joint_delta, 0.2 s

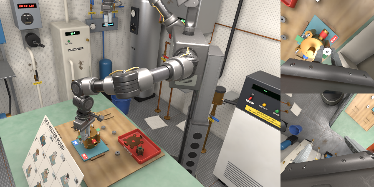R joints 142 7 -142 64 -84 62 125, 573 -241 543, 0 0 -100, 0 100 0, 110. L joints 94 51 -114 83 -70 5 102, 540 460 133, 0 0 -100, 35 94 0, 25. Torso joints 885. Base. Camera 236 1295 909, 4 -86 -51, -99 -9 7

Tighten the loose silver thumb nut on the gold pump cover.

R500501501501500499501500 L522495455509528515179475 B500500500
